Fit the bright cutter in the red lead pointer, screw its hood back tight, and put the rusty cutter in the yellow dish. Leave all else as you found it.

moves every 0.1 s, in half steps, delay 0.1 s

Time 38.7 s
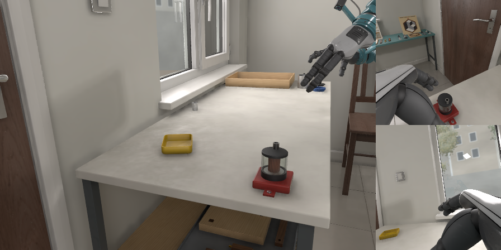C518 R621539529430546446429457556096t515488623i521606624m504606625e736559557 L567531424452581533553497585096t515512623i521394624m504394625e617464366

hold
R498500501504498499500t500506501i500494501m500494500 L500500500503498497500t500496501i500505501m500505500
R495502504508494499500t500511501i500489501m500488500 L499502498506496494500
R493504509518488498500t500511501i500488501m500488500 L501506496514492486500t500496501i500506501m500505500
R490506512530480496500t500512500i500489500m500488500 L501510496524488479500t500494500i500505500m500505500
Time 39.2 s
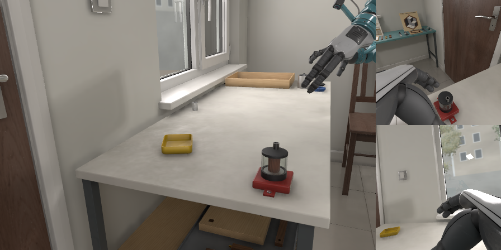C518 R620539530433551446426454549082t515498624i521595626m504596625e735555563 L567532424456582536550489586093t515508624i521400625m504399625e618465364

R485506516541474496500t500512500i500489500m500488500 L501512497533486473500t500497500i500501500m500501500
R481508519547470496500t500512500i500490500m500488500 L503512497540484469500t500492501i500504500m500502500
R480508520549468495500t500512500i500489500m500488500 L503510501545484467500t500499500i500501500m500502500
R480508520552466496500t500504500i500498500m500499500 L502508506551486469500t500494501i500503501
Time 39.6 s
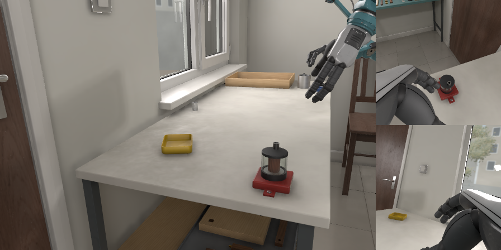C518 R617542534445570454418445515053t515512625i521581626m504581625e727538584 L568534424468577555534455583083t515501625i521405626m504402625e623474355

R482510521552468496500t501512499i500493499m500497499 L501504510554488472500t500501500i500499500m500502500
R482510521552468498500t500502500i500497500m500497500 L503502514555490476500
R481510519552468498500t500504500i500495500m500496500 L500496519556492480500t500503499
R481510519552468498500t500512498i500490499m500493499 L497494522558492484500
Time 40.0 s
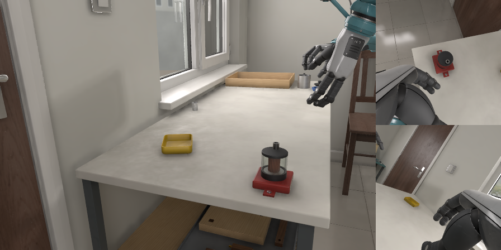C518 R613544539456585473418449474042t515519624i521576625m504577625e717522593 L569533428475554580516421559083t515502625i521404626m504404625e629488348

R481512519553468500500t500498500i500501500m500499500 L494490525559492485500
R481512518553466500500 L492486526557492488500
R483512517549468500500 L488482526558490490500
R485512516544472499500 L486482526560490489500
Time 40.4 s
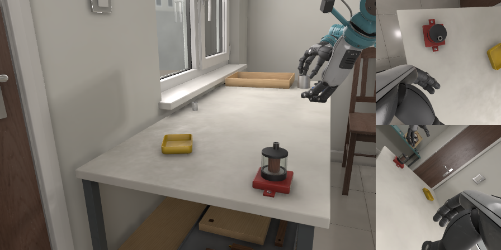C518 R609547544460591497429466438043t515518624i521576625m504576625e708517594 L567529435473518595505402520084t515503624i521404626m504404625e634500345

R488510513534480501500t500499500m500501500 L483480525560490489500e515528495
R491506510522486501500 L479476524559488492500
R496502506511492500500 L476476521559484492500
R499502503504498501500 L471476519558484490500
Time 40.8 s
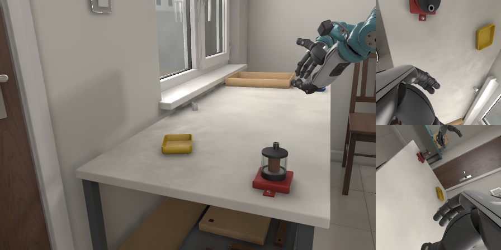C518 R607549547459591508437478425044t515517624i521577625m504577625e704516594 L562522440464478590498403476084t515503624i521404626m504404625e636505345

L467478516557482486500
L467480514554480485500
L466484512553478481500
L464488511551478475500
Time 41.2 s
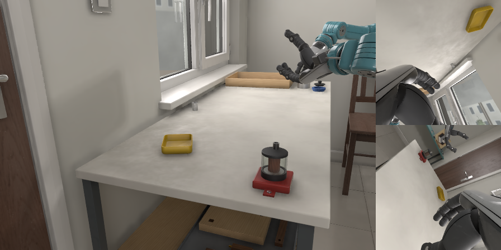C518 R607549547459591509437479425044t515517624i521577625m504577625e704516594 L554517442447450568495422438084t515503624i521404626m504404625e635521349

L463496509545476471500
L464504506541474466500
L469514509535474460500
L472522512526476455500
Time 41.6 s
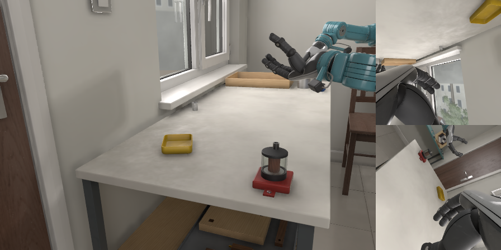C518 R607549547459591509437479425044t515517624i521577625m504577625e704516594 L545517443424449540492446416084t515503624i521404626m504404625e633530355

L478526516517480453500
L485530518512484455500
L491532516504488458500
L495532517499492462500
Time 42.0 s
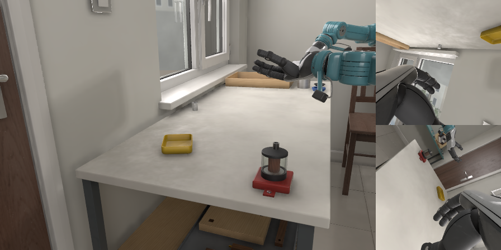C518 R607549547459591509437479425044t515517624i521577625m504577625e704516594 L541524446407474525488459410084t515503624i521404626m504404625e625518355

L500532519495494463500
L506534523491498463500
L512536528488500460500
L518536532485502459500
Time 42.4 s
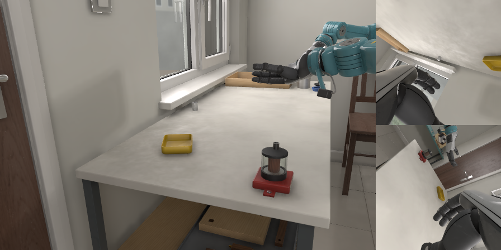C518 R607549547459591509437479425044t515517624i521577625m504577625e704516594 L541533450403501522479458412084t515503624i521404626m504404625e618509358

L524538538480504456500
L530540542477506453500
L540538545474510450500
L547536549471514449500
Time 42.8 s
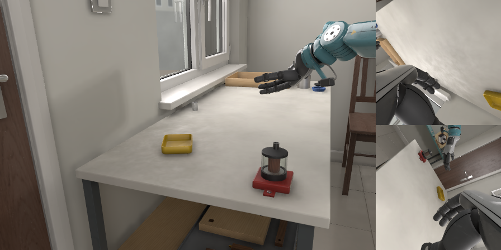C518 R607549547459591509437479425044t515517624i521577625m504577625e704516594 L548543459410537523461454421084t515503624i521404626m504404625e609503366

L554534549469518449500
L557530547467520450500
L562524544465522451500
L567518540466524453500
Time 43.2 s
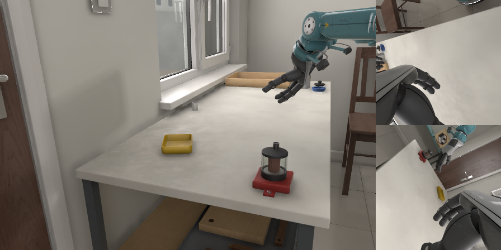C518 R607549547459591509437479425044t515517624i521577625m504577625e704516594 L561550469433572521433456440084t515503624i521404626m504404625e600501380

L570514535469526454500
L572512529469526454500
L575506524471526453500
L577502519473528454500
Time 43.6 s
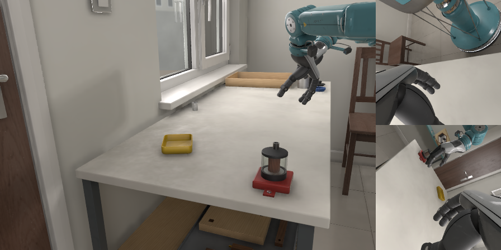C518 R607549547459591509437479425044t515517624i521577625m504577625e704516594 L578553475466593512411472464084t515503624i521404626m504404625e594501398

L572498512478526457500
L565496509481522460500
L548496504487518469500
L532498501491512480500
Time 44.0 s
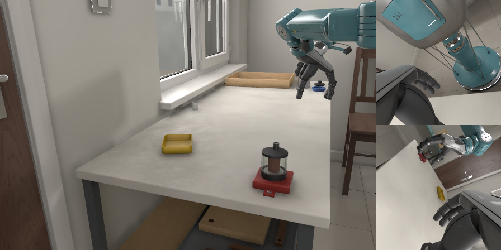C518 R607549547459591509437479425044t515517624i521577625m504577625e704516594 L593553477495600502401495483084t515503624i521404626m504404625e593503409

L517498500496506489500
hold
hold
hold
B503502504
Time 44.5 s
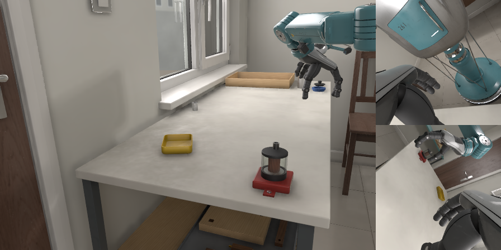C518 R607549547459591509437479425044t515517624i521577625m504577625e704516594 L595553477500600500401500486084t515503624i521404626m504404625e593504411

B512508515
R497500499 B523515528
B533522541
B541529552
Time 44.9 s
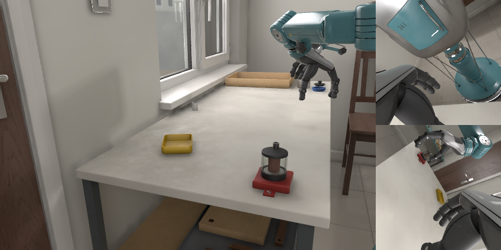C518 R594549539458591506442479422044t515517624i521577625m504577625e682516591 L586553468500600500402500480084t515503624i521404626m504404625e586504399

B546533558
B548535561
B548534562
B545532559
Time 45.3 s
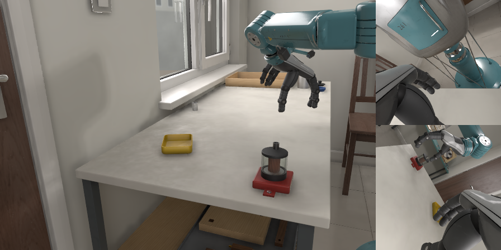C518 R556549509458591499457479412044t515517624i521577625m504577625e633516576 L562553438500600500407500462084t515503624i521404626m504404625e574504370

B540528551
B532523541
B523516529
B512508516
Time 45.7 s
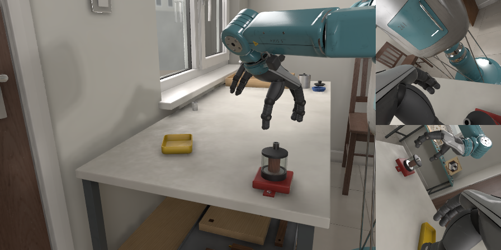C518 R530549480459591493470479407044t515517624i521577625m504577625e600516560 L546553411500600501414500449084t515503624i521404626m504404625e569504348

hold
hold
hold
hold
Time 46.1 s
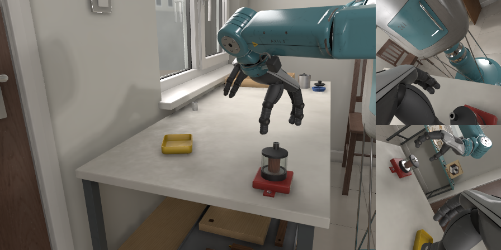C518 R529549478458591492472479406044t515517624i521577625m504577625e599516560 L546552409500600500415500448084t515503624i521404626m504404625e569504347

hold
hold
hold
L497506497500510500500t500494500i500504500m500505500
L494516496500524500500
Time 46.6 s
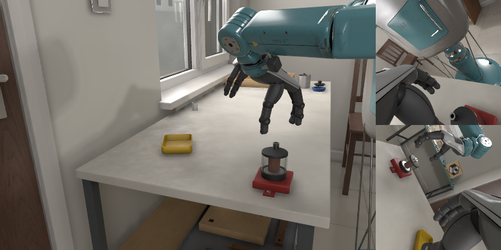C518 R528549478459591492472479406044t515517624i521577625m504577625e598516560 L545553409500600500414500448084t515503624i521404626m504404625e569504348

L489528493500542500500t500494500i500504500m500505500
L486536490500556500500t500495500i500504500m500505500
L488542491498560501500i500504500
L492544496498554501500i500504500e487500547
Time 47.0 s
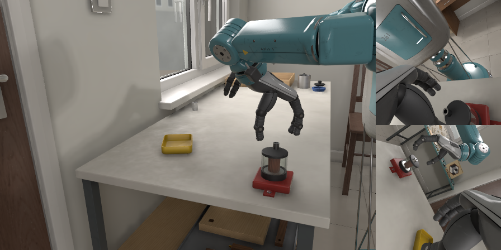C518 R528549478459591492472479406044t515517624i521577625m504577625e598516560 L543559407500600501402500480069t516495624i521410626m504411625e566507357

L497544499500548500500t500495500i500501500e490492538
L497542499501540502500t499500500i500501500e494500530
L500532500499530503500
L500520500498518501500t500502500
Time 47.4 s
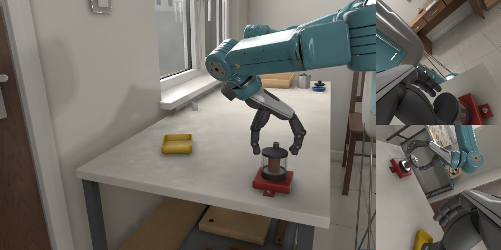C518 R528549478459591492472479406044t515517624i521577625m504577625e598516560 L542568406500600500401500513065t515492624i521412626m504412625e564507364

L500510500500508500500
hold
hold
hold
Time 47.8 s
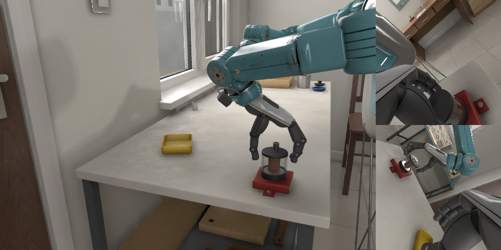C518 R528549477459591492472479406044t515517624i521577625m504577625e598516560 L542570406500600500402500519066t515494624i521412626m504412625e564507365

Lt500494500i500504500m500505500
hold
Li500504500m500505500
Lt500496500i500504500m500505500
L500500500498498501500t500496500i500505500m500505500
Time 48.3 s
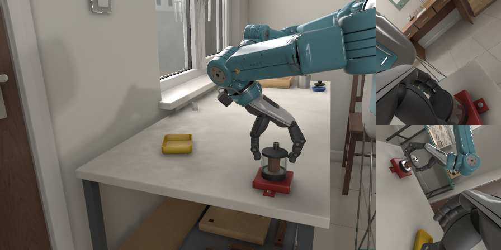C518 R528549478459591492472479406044t515517624i521577625m504577625e598516560 L542570406500600500402500519056t515488624i521417626m504418625e564507365

Lt500501500i500505500m500505500
L501500502500494500500t500499500i500501500m500501500
L500500500500490500500t501489499i500506499m500503499
L500500500500480500500t502477496i500512498m500506498
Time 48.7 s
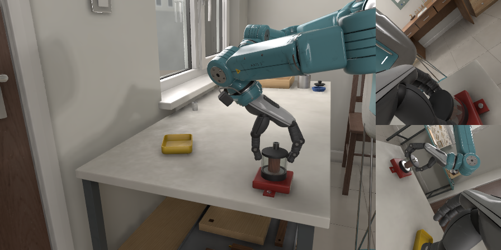C518 R528549477459591492472479406044t515517624i521577625m504577625e598516560 L542570406500600499401500515053t515488624i521420626m504420626e565508365

L500500500500466500500t503471494i499517497m500509498
L501500502502448499500
L501498502503430501500t506472494i499518497m500512498e513504448
L501498502501414502500t507472494
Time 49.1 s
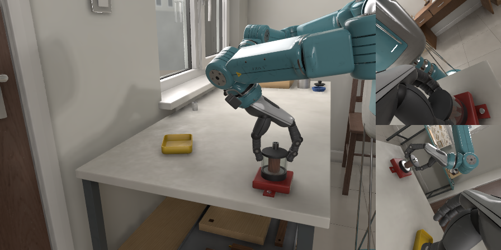C518 R528549477459591492472479406044t515517624i521577625m504577625e598516560 L542570406500600500401500485050t512485624i522421625m505420625e567509357

L498498501500402500500t507472494
L497498499502398499500e537502414
L497498499502398499500
L497498499500398500500
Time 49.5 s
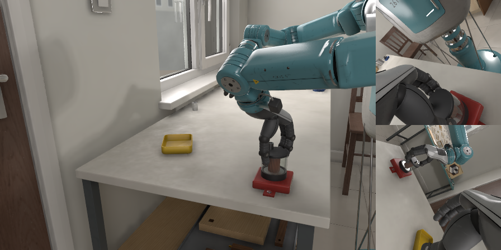C518 R528549478459591492472479406044t515517624i521577625m504577625e598516560 L542570407500600499435499424049t517485624i522420625m504421625e574510340

L497498497500400500500e550488425
L497498497503406501500
L499498496501412502500t500472494
L499500496501416502500
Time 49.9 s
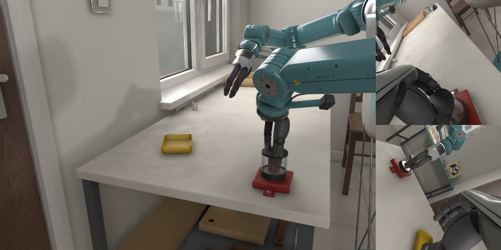C518 R528549478459591492472479406044t515517624i521577625m504577625e598516560 L542570407500600499501499400049t518485624i522420625m504421625e584507327

L499500496500422500500
L499500496500424500500
L499500496500424500500
L499500496498420501500
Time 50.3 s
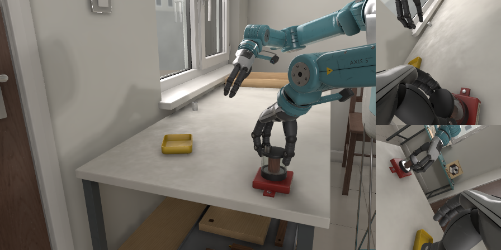C518 R528549478459591492472479406044t515517624i521577625m504577625e598516560 L543570407501600500557500418049t517485624i522420625m504421626e587507323

L497500497498414501500
L497500497499406503500
L497500497499400503500
L497500497500398500500
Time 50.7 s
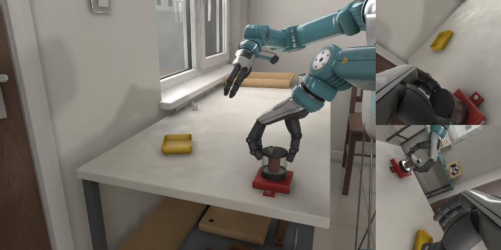C518 R528549478459591492472479406044t515517624i521577625m504577625e598516560 L543570407500600500595500469049t517485624i522420625m504421626e584515330

L499500496500406500500e461534569
L499500496498424501500
L499500496498448501500
L499500496497476499500
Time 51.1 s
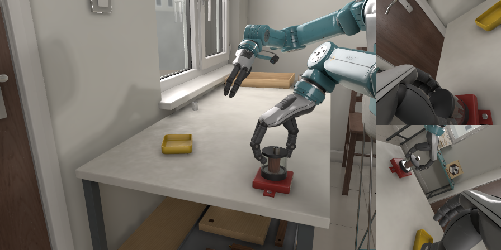C518 R528549478459591492472479406044t515517624i521577625m504577625e598516560 L542570407499600501595500531049t517486624i522421626m504422626e577522342

Lt499471493m500510497
hold
L501500496500500500500
hold
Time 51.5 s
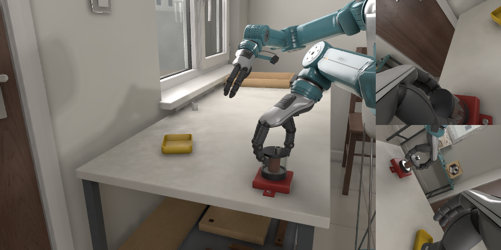C518 R528549478459591492472479406044t515517624i521577625m504577625e598516560 L542570407500600500593500537049t517486624i522421625m504422625e577522343

hold
L500500500500500500500
hold
hold
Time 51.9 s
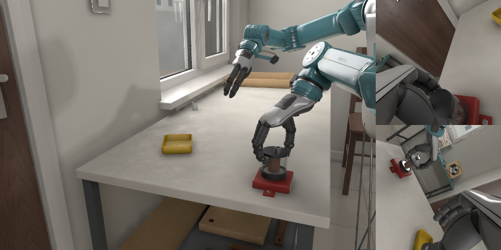C518 R528549478459591492472479406044t515517624i521577625m504577625e598516560 L542570407499600501593500538049t516486624i522421625m504422625e577522344

hold
L500500500500500500500
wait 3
L501500497500502500500t500478496i499514498m501508498
L501500496497504499500t500493499i499505499m500503499
L501500497497504499500t500501500i500499500m500499500
